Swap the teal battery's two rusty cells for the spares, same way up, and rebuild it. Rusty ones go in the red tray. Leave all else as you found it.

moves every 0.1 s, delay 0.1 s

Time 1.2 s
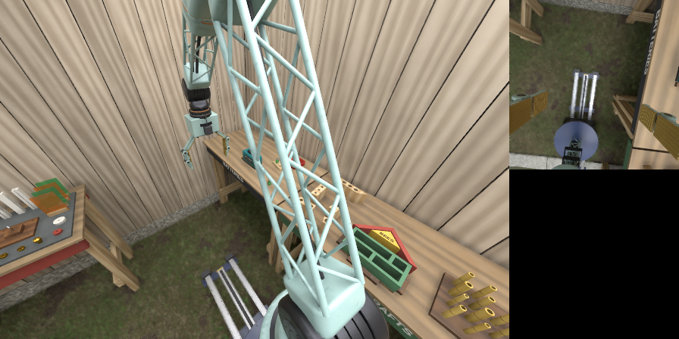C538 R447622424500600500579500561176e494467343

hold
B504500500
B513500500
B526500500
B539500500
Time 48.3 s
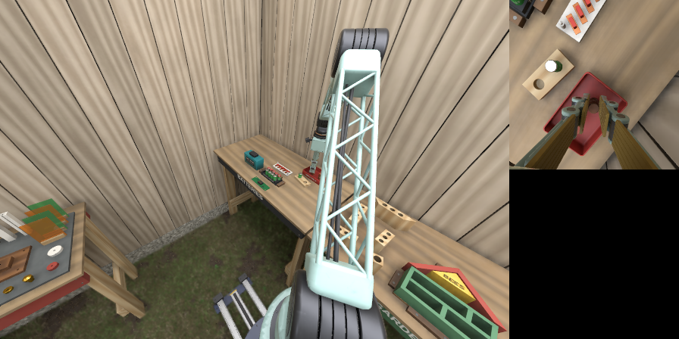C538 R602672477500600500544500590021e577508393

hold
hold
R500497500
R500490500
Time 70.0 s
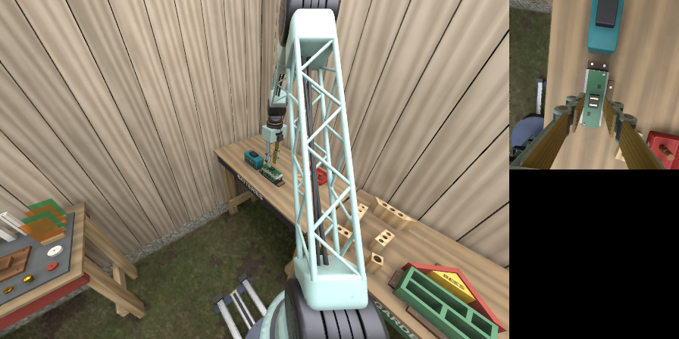C538 R530651470500600500579500561040e534488381

R467499543500500499540
R466502545500500500535
R465504545
R466505545
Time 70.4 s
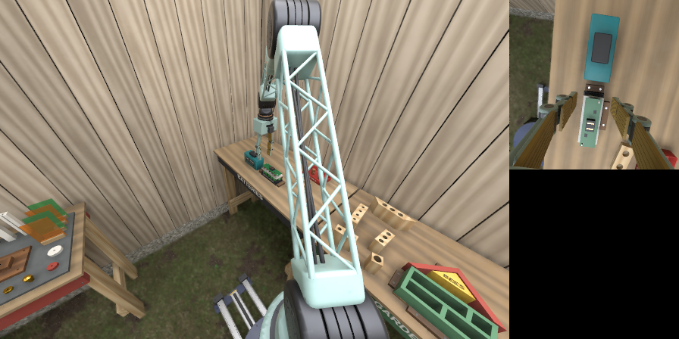C538 R518648486501600499579500561080e527497390

R469505540
R474506534
R483508523
R490507514
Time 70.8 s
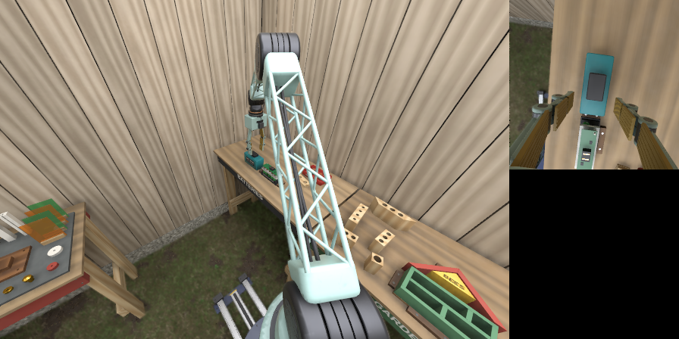C538 R505650503501600498579501561086e519512400

R496505506
R498502502
hold
hold
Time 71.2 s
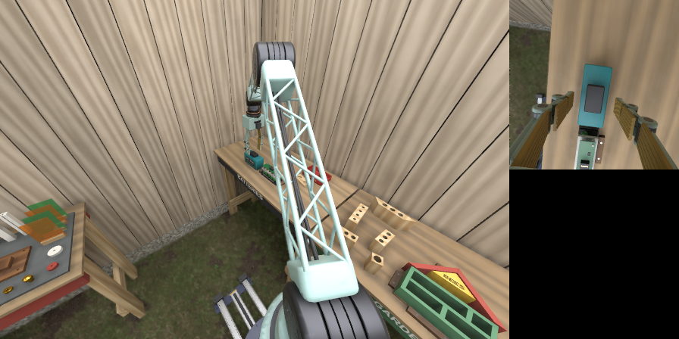C538 R502652507500600499579500561086e518515402

R500505500
R500511500
R500519500
R500523500
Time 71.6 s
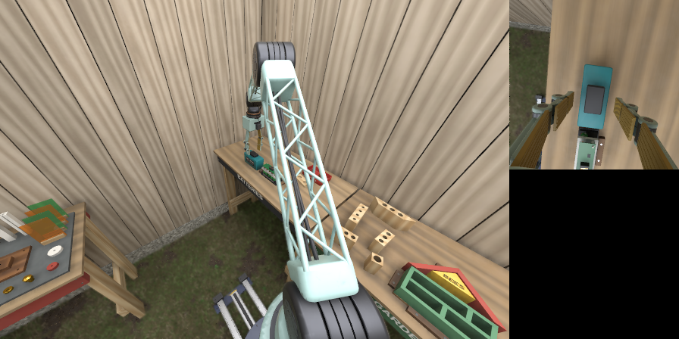C538 R502654507500600500579500561086e518516402

R500525500
R500523501
R500518500
R500512500
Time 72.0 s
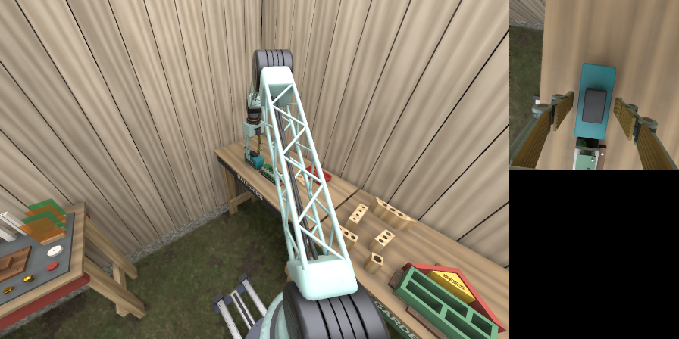C538 R502664507500600500579500561086e517521405

hold
hold
hold
R500500500500500500460
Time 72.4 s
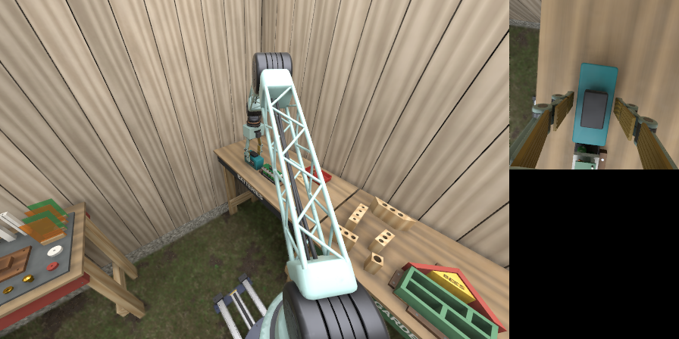C538 R502667507500600500579500561086e517522406

R500501500500500500460
R500500500500500500460
hold
R500500500500500500460
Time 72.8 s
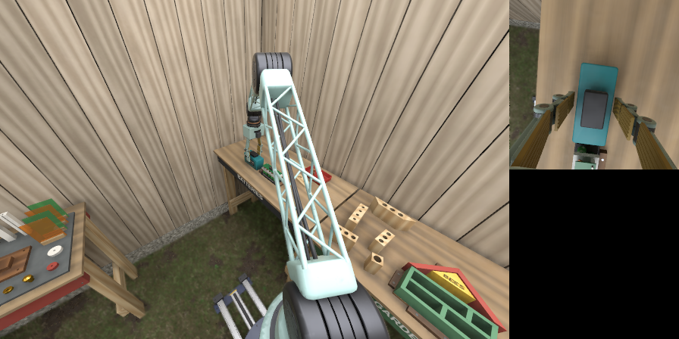C538 R502667507500600500579500561078e517522406

R500500500500500500460
R500499500500500500490
R500494500500500500490
R500486500500500500490
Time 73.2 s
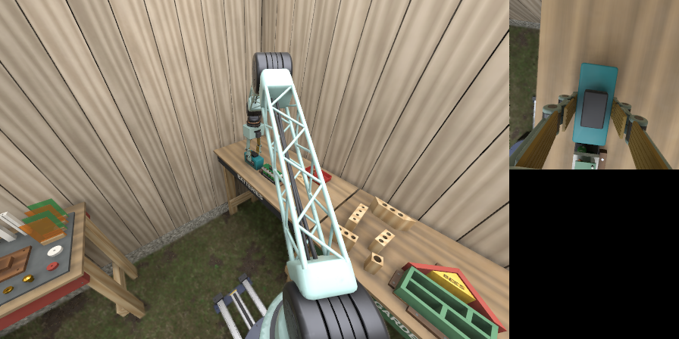C538 R502667507500600500579500561065e517522406

R500473500
R501463499
R504461494
R509464488
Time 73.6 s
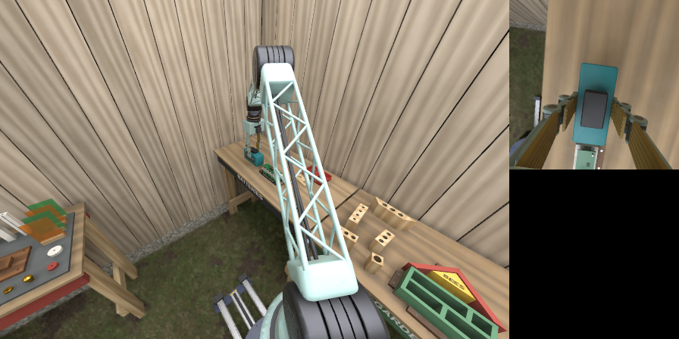C538 R502657506500600501579500561065e518517403

R518472476
R526478466
R531484461
R532487460
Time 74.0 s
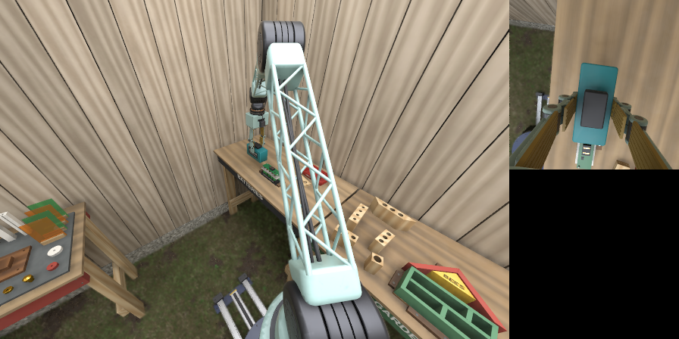C538 R509644497500600502579499561065e522502393

R531488459
R531488459
R530492461
R528497465
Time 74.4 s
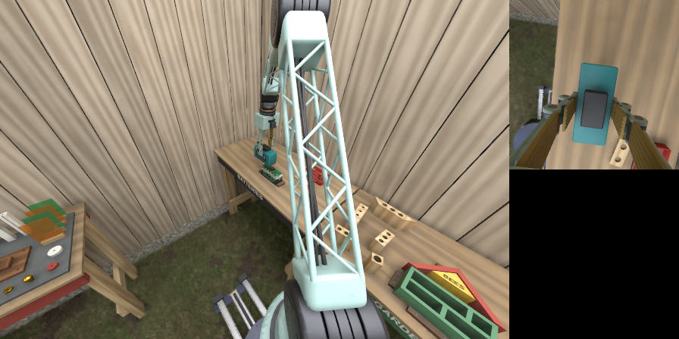C538 R522639480499600502579500561065e530488381

R521506474
R513514483
R506517493
R502513498
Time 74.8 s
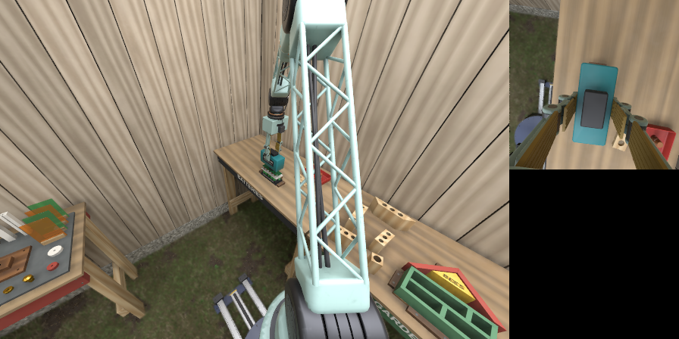C538 R531641468499600501579500561065e535482375

R500506500
R500502500
hold
hold
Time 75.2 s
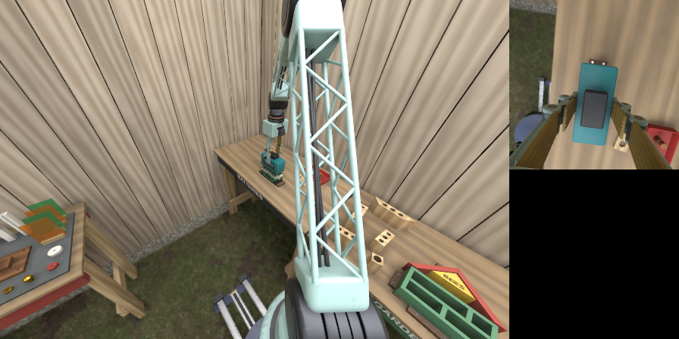C538 R532644467500600500579500561065e535484377

R500505500
R500510500
R500514500
R500514500
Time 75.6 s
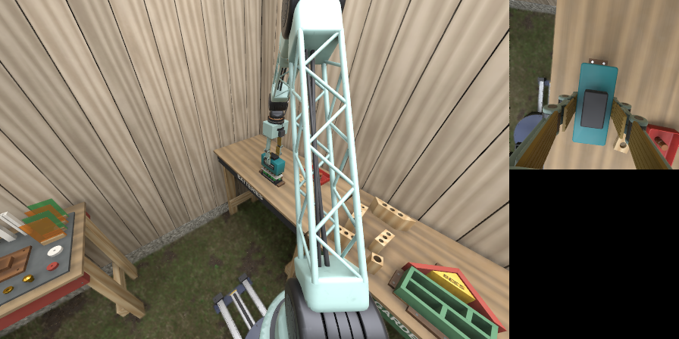C538 R532647467500600500579500561065e535485378

R500514500
R500514500
R500514500
R500514500
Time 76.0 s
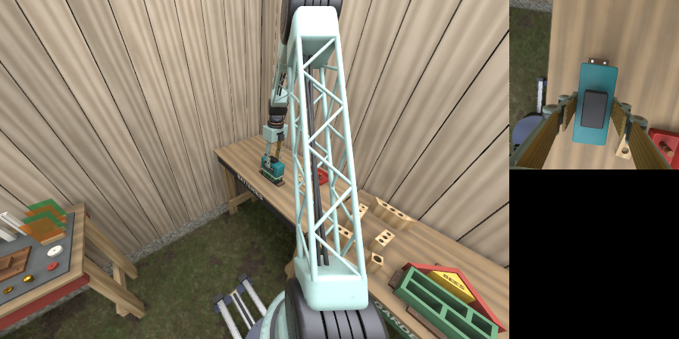C538 R532653467500600500579500561065e535488381

R500516500
R500517500
R500515501
R500511500
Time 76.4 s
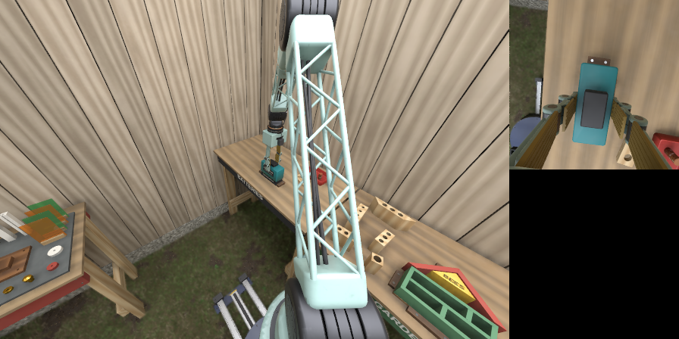C538 R532659467500600500579500561065e535491384

R500508500
R500507500
R500504500
hold
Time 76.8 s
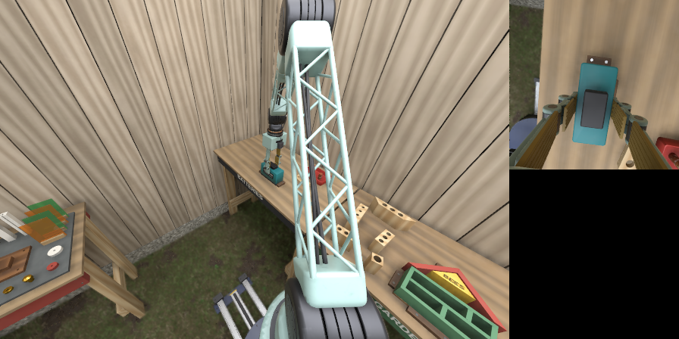C538 R532664467500600500579500561065e535494386

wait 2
R500505500
R500509500
R500513500
R500515500
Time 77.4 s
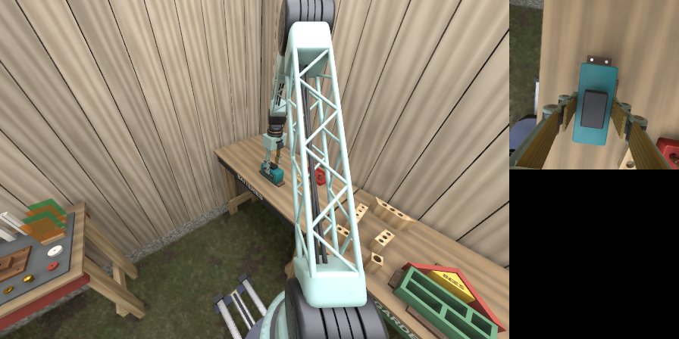C538 R532664468500600500579500561065e535494387

R500515500
R500513500
R500512500500500499500
hold
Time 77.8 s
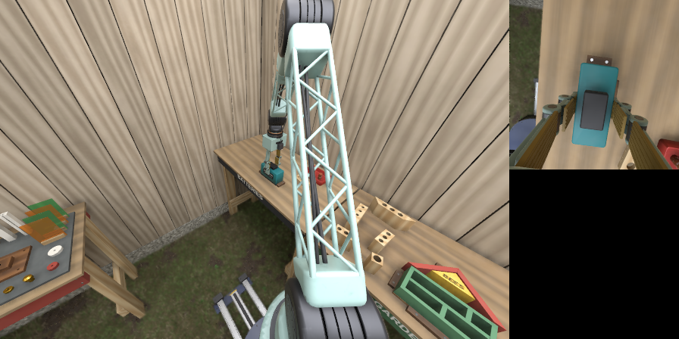C538 R532665468500600500579500561065e535494388

hold
R500507500
R500504500
R500501500
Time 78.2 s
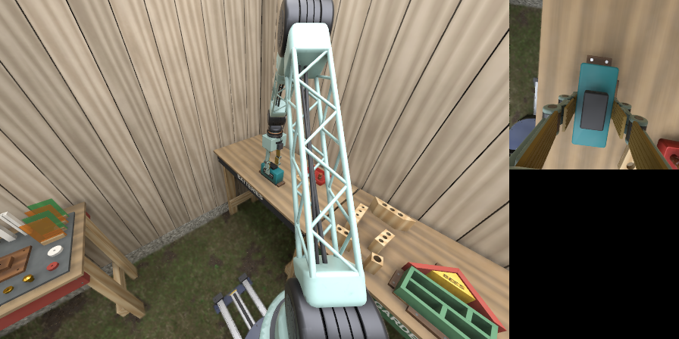C538 R532665468500600500579500561065e534494387

R500498500
hold
hold
R500498500500500500523
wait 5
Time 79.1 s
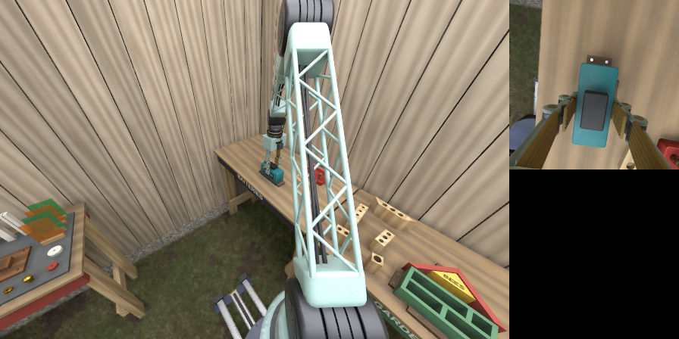C538 R532665467500600500579500561069e534494387

hold
hold
R500497500
R500490500
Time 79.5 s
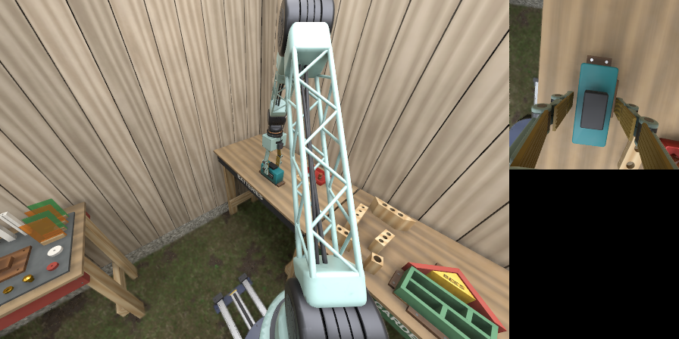C538 R532665468500600500579500561088e534494387

R500478499
R500466500
R500458500500500500540
R500453500499500500540
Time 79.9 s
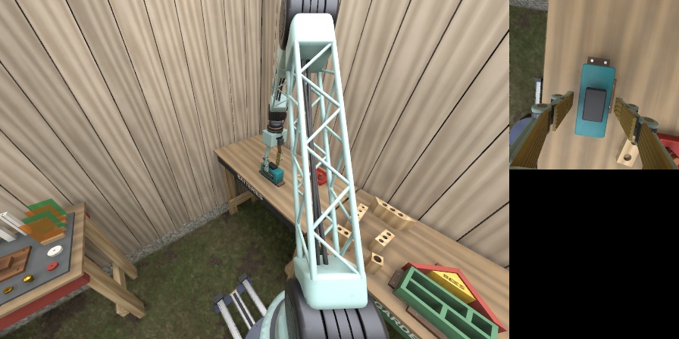C538 R532658467500600501579500561088e535489382

R500453500499500500540
R500457500499500500540
R500468500499500500540
R500479500499500500540
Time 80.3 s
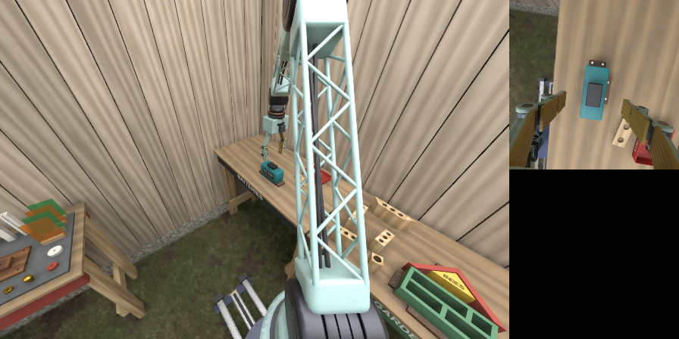C538 R532636467500600501579499561124e535480373

R500490501499500500538
hold
R500500501
hold
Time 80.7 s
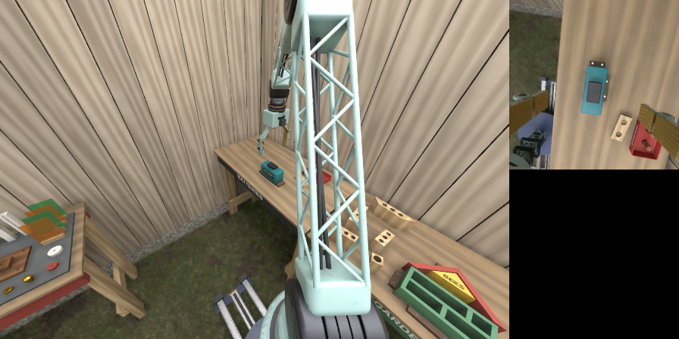C538 R532630467500600500579500561176e535478370

hold
hold
hold
hold
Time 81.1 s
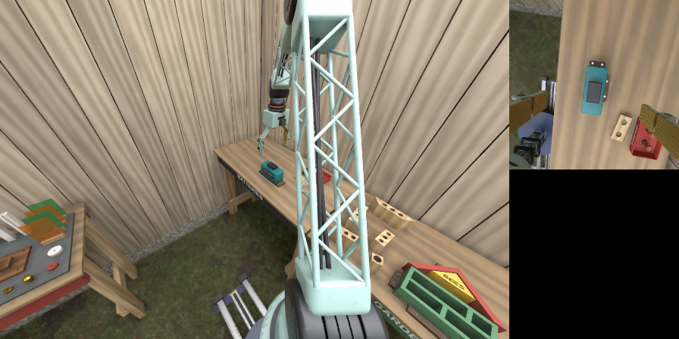C538 R532630468500600500579500561176e535479371

hold
hold
hold
hold
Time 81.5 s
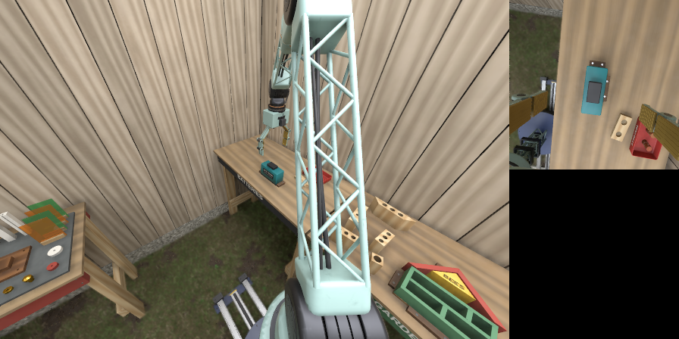C538 R532630468500600500579500561176e535479371

done
